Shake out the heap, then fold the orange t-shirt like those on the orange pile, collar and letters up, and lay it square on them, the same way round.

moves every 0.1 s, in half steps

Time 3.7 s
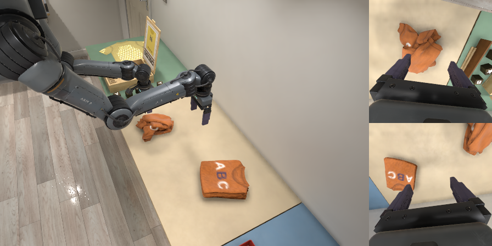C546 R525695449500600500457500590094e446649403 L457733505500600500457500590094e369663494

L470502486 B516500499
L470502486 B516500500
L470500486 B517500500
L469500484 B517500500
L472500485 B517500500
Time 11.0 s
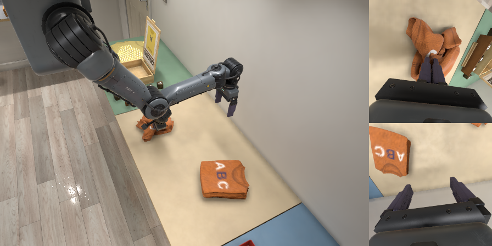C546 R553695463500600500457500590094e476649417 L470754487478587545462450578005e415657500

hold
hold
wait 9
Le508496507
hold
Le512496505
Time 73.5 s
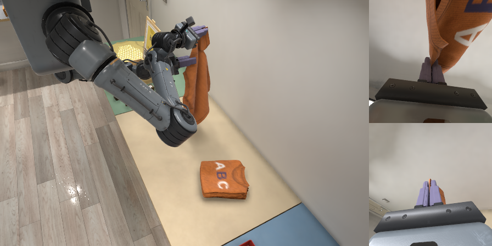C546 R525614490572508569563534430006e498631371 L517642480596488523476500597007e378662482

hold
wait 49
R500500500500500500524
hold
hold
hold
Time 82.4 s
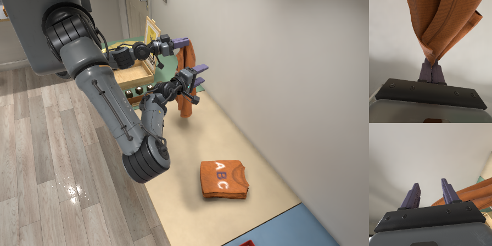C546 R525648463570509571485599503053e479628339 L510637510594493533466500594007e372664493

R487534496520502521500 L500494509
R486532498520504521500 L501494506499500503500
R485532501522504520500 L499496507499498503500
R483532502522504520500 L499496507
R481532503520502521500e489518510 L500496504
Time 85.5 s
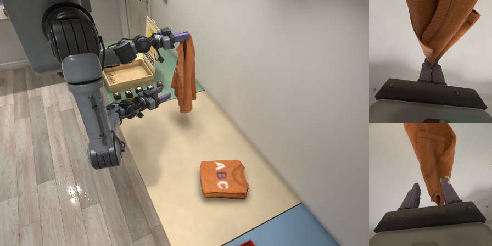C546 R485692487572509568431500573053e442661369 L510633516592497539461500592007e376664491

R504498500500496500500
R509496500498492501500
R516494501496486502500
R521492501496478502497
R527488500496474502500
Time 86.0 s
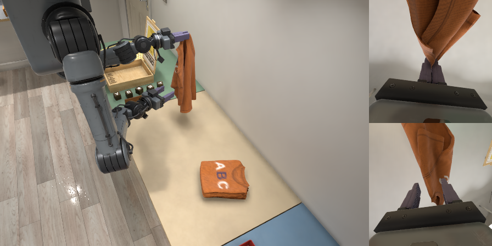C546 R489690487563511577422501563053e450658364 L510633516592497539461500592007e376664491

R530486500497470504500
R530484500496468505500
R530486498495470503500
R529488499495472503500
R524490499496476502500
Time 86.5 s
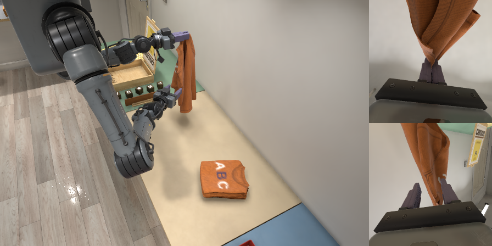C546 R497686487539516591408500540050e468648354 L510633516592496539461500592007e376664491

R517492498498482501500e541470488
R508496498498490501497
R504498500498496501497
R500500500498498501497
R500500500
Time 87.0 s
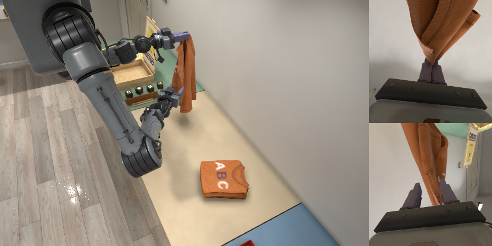C546 R499685486533518593406500533047e474643352 L510633516592497539461500592007e376664491

hold
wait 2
R504502507
R507504517
R511504530
R515506542
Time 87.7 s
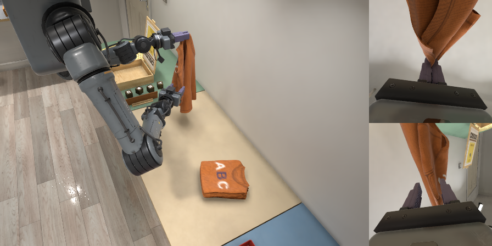C546 R500686490533518593406500533047e474645356 L510633516592497539461500592007e376664491

R517510545
R516510544
R512508532
R508504520
hold
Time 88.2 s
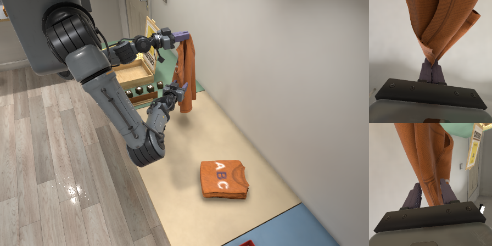C546 R504688500533518593406500533047e476648365 L510633516592497539461500592007e376664491

hold
R500502500500500500485
hold
R500500500
hold
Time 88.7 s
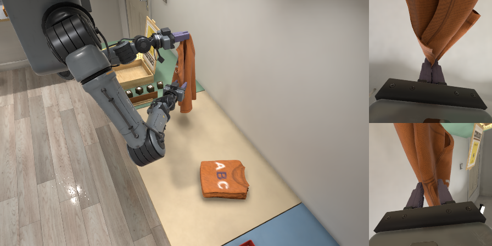C546 R504688500533518593406500533032e476649365 L510633516592497539461500592007e376664491

R500500500500500500482
R500500500
hold
hold
hold
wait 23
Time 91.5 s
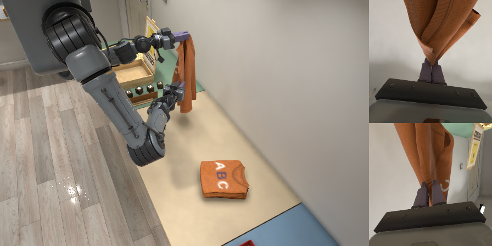C546 R504688500533518593406500533014e476648365 L510633516592497539461500592007e376664491

hold
hold
hold
hold
hold
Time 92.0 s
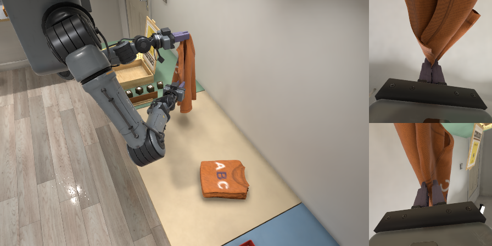C546 R504688500533518593406500533014e476648365 L510633516592497539461500592007e376664491

hold
hold
hold
hold
hold
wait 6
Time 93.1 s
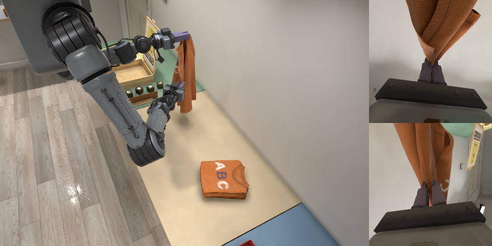C546 R504688500533518593406500533014e476648365 L510633516592497539461500592007e376664491

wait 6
R500500500500500500493
R500500500500500500493
R500500500500500500493
hold
hold
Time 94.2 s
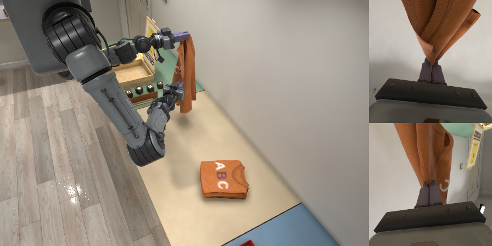C546 R504688500533518593406500533006e476648365 L510633516592497539461500592007e376664491

hold
hold
hold
hold
hold
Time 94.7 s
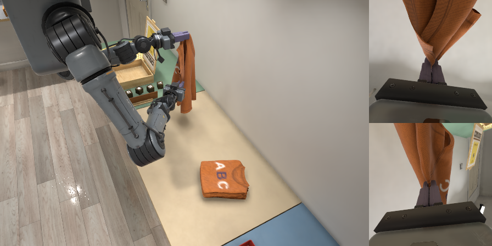C546 R504688500533518593406500533006e476648365 L510633516592497539461500592007e376664491

hold
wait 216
R504498498499500498500 L501500502497500499500
R507496496496500497500 L502500504493498499500
R511494492493500495500 L502500508488498499500
R516494487489500492500 L503502510483496498500
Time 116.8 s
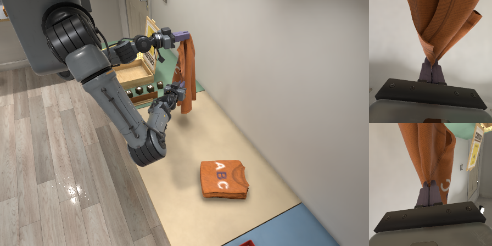C546 R505688499533519592406503533006e477647364 L510633517592498540460505592007e376664490

R519492485486500490500 L505504513478494498500
R525488483483502489500 L506504512476494497500
R526486484483502489500 L506502512476494497500
R524488485483500489500 L505504513474494498500
R524488485485500488500 L505506513474494498500e521500496
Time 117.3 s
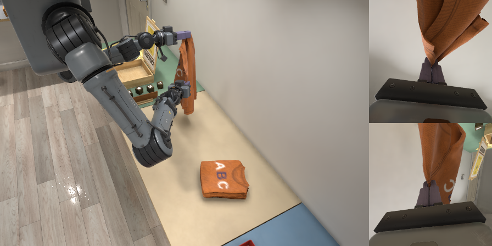C546 R512685495536530588407518532006e481642361 L511634521589505545456526586007e381663484

R524486485485500488495 L506506512474494498500e522504516
R524486485483500489500 L506504512476494497500e525504521
R526484484483502489500 L508506511476492497500e523502517
R524486485483502489500 L506508512474492498500e522498507
R523484488485500488500 L506506512474494498500e522498507
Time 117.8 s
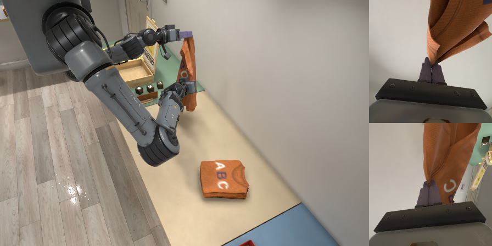C546 R518681491541539582410534529005e486637358 L513636524587514548452547574007e387663488

R525484487485500488500 L506508511474494498500e520502512
R525484487483500489500 L506508511474494498500e520500508
R523482488483502489500 L507510510474494498500e520500508
R523482488485502488500 L507510510474494498500e521500514
R523484488483500489500 L507510510476494497500e519498506
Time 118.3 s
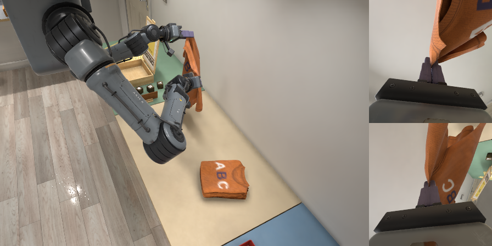C546 R525676487547546576415548523003e490633357 L515638527584524548449565557007e392663491

R524482490483500489500 L506508508476494497500e517496493
R524482490483500489500 L506508508474494498500e519496501
R522482491483502489500 L506510508474492498500e520498517
R522480491485502488500 L509512509474492498500e518498513
R522480491485500488500 L508512507474494498500e515500512
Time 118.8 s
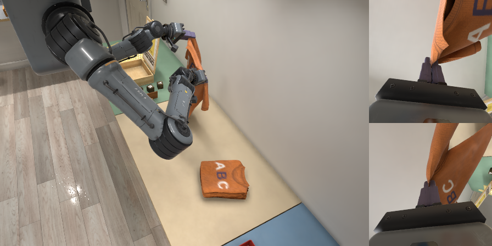C546 R531671484553552567422560515003e494629358 L517641530582533547448578536007e398662493

R522480491482500487500 L505512506476494497500e514500518
R523480492482500487500 L506512508476494497500e512498510
R523480492483502489500 L507512505474494498500e512496498
R523480492483502489500 L509512504474494498500e513498504
R521478493483500489500 L509512504474494498500e511500517
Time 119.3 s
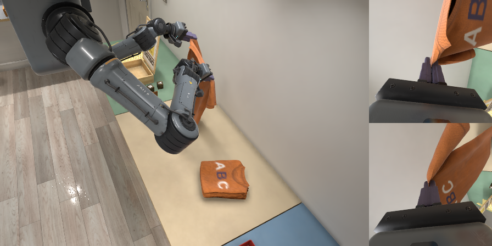C546 R538666482559556558429571505003e498625360 L519645531580542542449585512007e401662495

R521478493483500489500 L509512504474494498500e510498506
R522478495485502488500 L508512503476494497500e510498493
R522480495485502488500e516488517 L508514503476494497500e506500499
R521478496483500489500 L508514503474494498500e505500509
R521478496483500489500 L510514502473494496500e505498502
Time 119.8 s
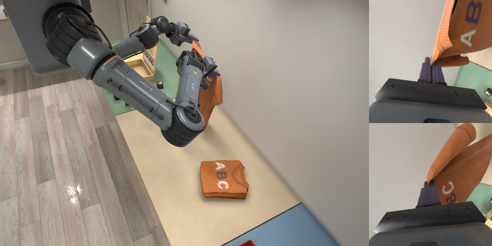C546 R543659481566557549438578493003e502622364 L521648532579549536451587488007e404661496

R521478496483502489500 L509516500474494498500e504498498
R521478496483502489500 L509516500476494497500e503498501
R520478499485500488500 L510510502478494496500e500500504
R515484499486500490500 L506512499480496497500e498502505
R511488499492502493500 L504508500486498498500
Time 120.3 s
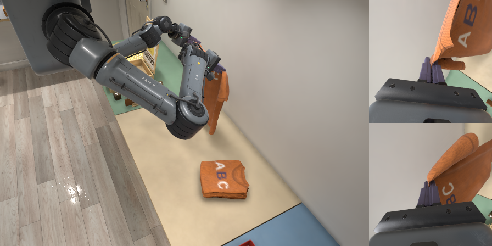C546 R549654480572556540447582481003e504621369 L524652532579554529455583466007e404661497

R506492499495502496500 L503504501491498500500
L502502499
L500500500
hold
hold
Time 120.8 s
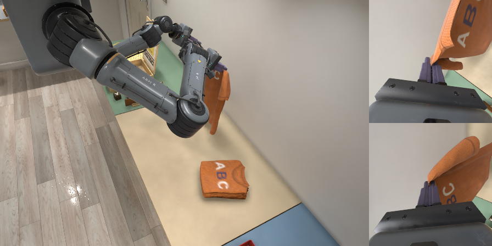C546 R549653480574555538448583480003e505620370 L524653532579555527456581463007e405661496

hold
hold
hold
hold
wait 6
R510502506 L510502506e504498507
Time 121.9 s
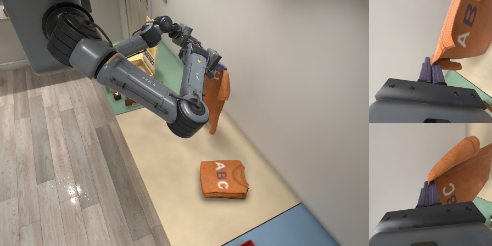C546 R549653480574555538448583480003e505620370 L524653532579555527456582463007e405661496

R523504513 L522504511e513496516
R539506523498498501500 L537506523e525494521
R549510529 L550512530498500501500e538488516
R553514533499500503500 L555514532e539486523
R552518531 L552518531e537484523
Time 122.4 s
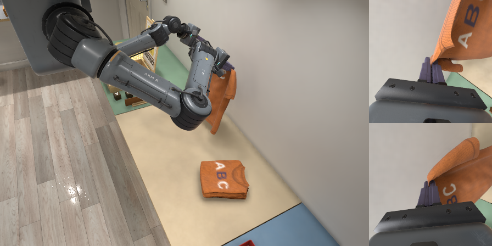C546 R560655486573557538447582479003e507619377 L535656538578556527455581462007e412658501

R542522528 L543522530499500503500
R532522522500500500500 L533522519
R523524513499500503500 L521522514498502501500
R511526508 L511526508
R498528501499500503500 L498526501499500503500
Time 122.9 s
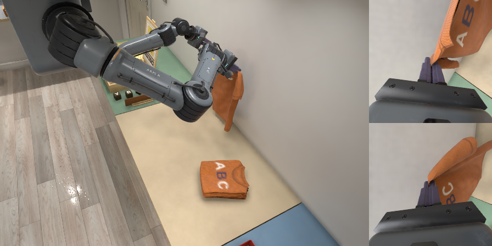C546 R568662492572558538445581479003e508619384 L543662544578557526454580462007e418656503

R483528493 L483528493
R468530485497498504500 L468532485499500503500
R455534478 L455536478497502504500
R454534477499500503500 L454534477497502504500
R455536478497500504500 L455534478499500503500e454516490
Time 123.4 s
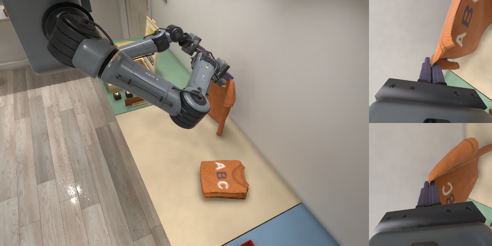C546 R559671488570561538443579477003e506622380 L534671539576560524451578461007e410659498

R460534480 L459534481499500503500
R461536482499500503500 L461534482499500503500
R463534481499500503500 L464534483499500503500
R466534482497500504500 L464536483500500504500
R464536483 L464536483
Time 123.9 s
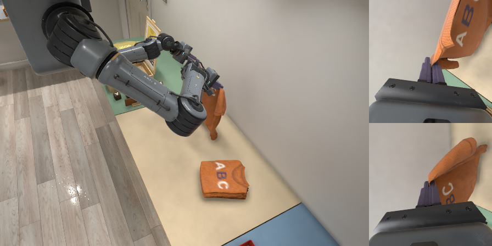C546 R549680482568563537441577476003e504624375 L523680534574562524449576461007e398662495

R464538483499500503500 L464538483499502503500
R464538483499500503500 L464538483499502503500
R467536484 L467536484500500504500e463506494
R466538482498500501500e500500496 L466538482e464504496
R464538483497500504500e498500496 L465538485499500503500
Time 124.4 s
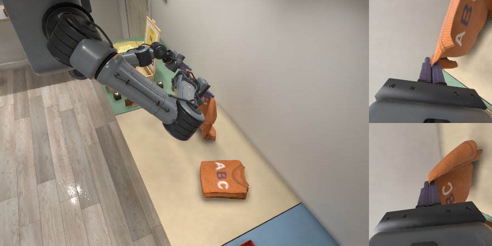C546 R539691477567565536440576475003e502625372 L514691530572565524446575461007e388664492

R465538485 L464538483
R465538485499500503500 L467538484499500503500
R465540485499500503500 L467540484500502504500
R467540484497500504500 L467540484
R467540484 L465540485499500503500
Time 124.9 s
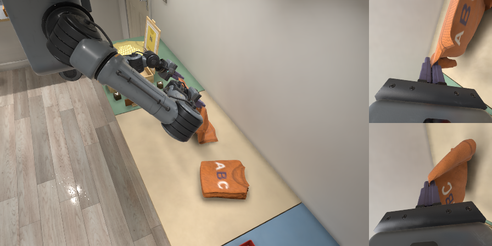C546 R529702473565568535437574474003e501627372 L504702525571567523444573461007e378663489

R467542484499500503500 L468540485499500503500
R472538485499500503500 L473538487499500503500
R477532490 L476532488499500503500
R485522492498500501500 L484522490
R491512496 L488514495
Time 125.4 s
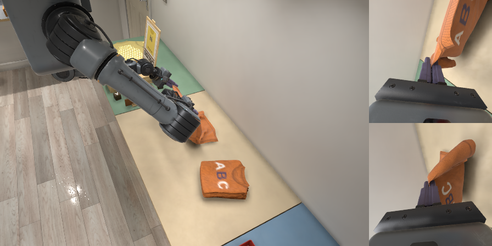C546 R522711469564569534436572474003e500629373 L497711521569568523442572461007e372663486

R495506498 L496506500501500502500
hold
L502500499
hold
hold
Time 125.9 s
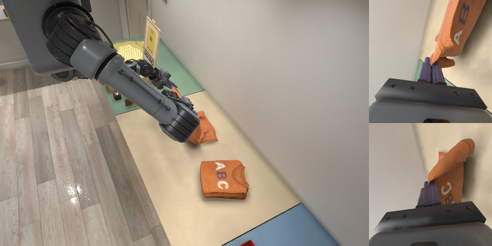C546 R521712469564569534436572474003e500629373 L496712521569569523442571461007e372663486

hold
hold
hold
hold
hold
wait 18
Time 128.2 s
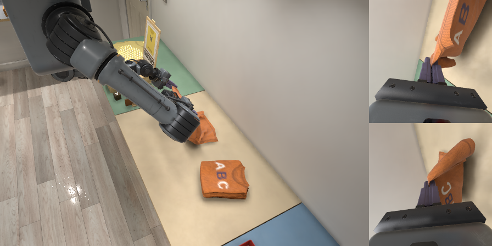C546 R521712469564569534436572474003e500629373 L496712521569569523442571461007e372663486

R496504497 L497504499e495502507
R493510495 L492510497
R485518492 L483518493
R477528490 L477526490
R471534488499500503500 L470534486498500501500
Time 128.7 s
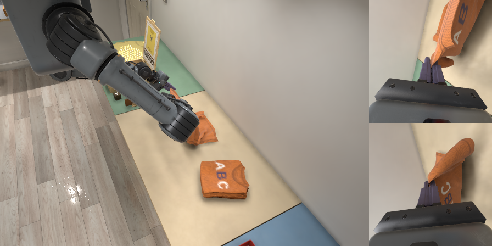C546 R518715468564569534436572474003e499631374 L493715520569569523442571461007e369662486

R468538485e497508511 L468536485
R466538482e496508513 L467538484
R467536484 L467538484499502503500
R466536482498500501500 L466536482
R464534483 L464534483
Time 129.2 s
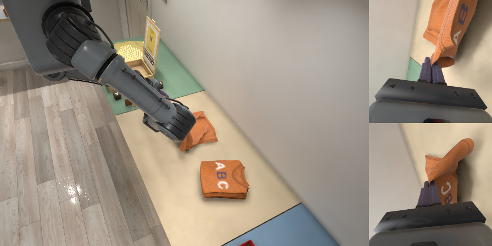C546 R509726463562570534435571473003e497634377 L484726515568570522441570461007e362661484

R463534481498500501500 L461534482501500502500
R461534482499500503500 L462532484
R461532482499500503500 L461532482499500503500
R463532481497500504500 L461532482500500504500
R459530483 L461532482
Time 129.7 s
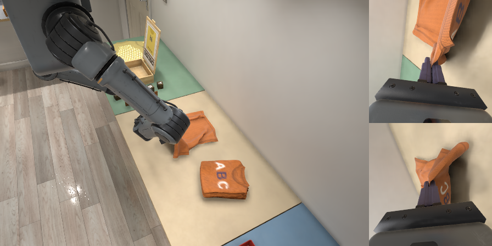C546 R498735458561572533433569472003e493639379 L473735510566572522439569461007e356658482

R461530482499500503500 L460530480499500503500e477494499
R460532480 L459530481500500504500
R460530480499498503500 L461530482
R461532482e470524495 L463532481502500504500
R463534481497500504500 L463534481500502504500
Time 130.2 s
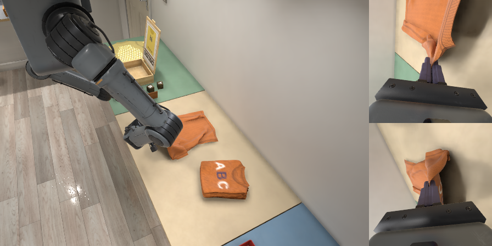C546 R488743453559574533432568471003e487645380 L463743505564573523437567461007e351656481

R463536481 L463536481500502504500
R466536486499500503500 L465538485502500504500
R465538485499500503500e465524498 L469538484502500504500
R467538484497500504500e459524490 L467538484500500504500
R466538482 L467536484500500504500
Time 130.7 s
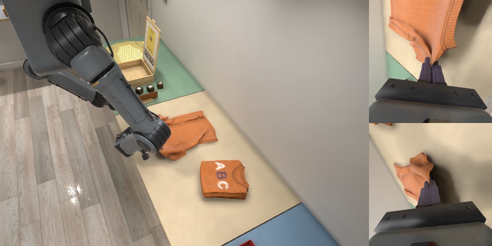C546 R478754448557576532430565470003e477651379 L453754500562576523434565462007e350655479

R467534484 L465536485502500504500
R468528485 L468530485
R470524486 L470524486
R478516489499500503500 L478516489
R487508493 L486508494
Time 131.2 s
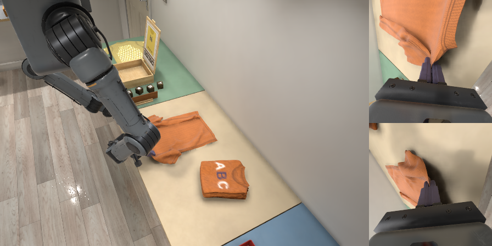C546 R470761445556576532430564470003e470655380 L445761496560576523433564463007e349655478

R495504496 L496502497
L498502501
hold
L500500500
hold
R500500500500500500523 L500500500500500500519
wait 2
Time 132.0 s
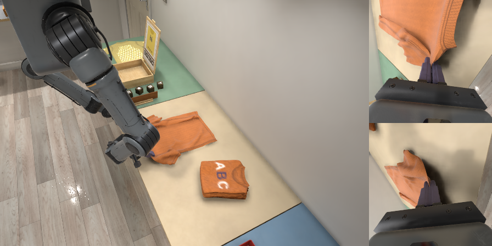C546 R469762444556577532429564470003e470656380 L444762496560576523433564463007e349655478

hold
hold
hold
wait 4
L499500498
R494494497 L492494497
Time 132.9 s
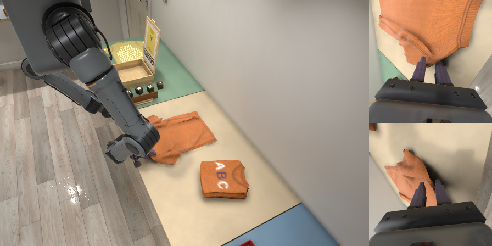C546 R469762444556577532429564470026e470656380 L444762496560576523433564463026e349655478

R484488490e492504489 L483488493
R469480484e484506482 L468480487
R460470480500500500503e482504478 L459470483501500502503
R468464483502506504500e491498478 L467464488502506504500
R486464487502512508506 L483464493504512507506
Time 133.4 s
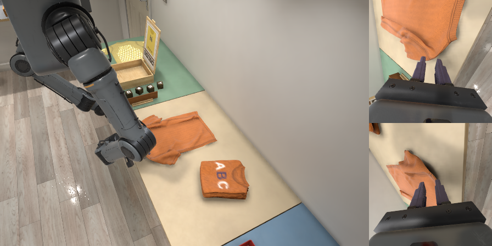C546 R461755440555577531428563471026e467656375 L436755493560577523431563464028e339649476

R501466493504516512500 L496464502506518512500e473490517
R506466495505522513504 L500466504508522516503e480496522
R508468498504524516500 L502468508509524518500e486498521
R510470497505522518503 L505468509509524518504e491500518
R514470497505522518500 L509470509509524518500e497504520
